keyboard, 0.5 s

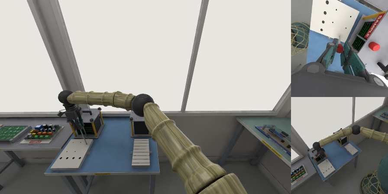R -472 547 574, 2 100 -2, -9 2 100, 19. Base. Camera 1615, 0 48 88, 100 0 0

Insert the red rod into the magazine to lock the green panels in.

> r109 x19
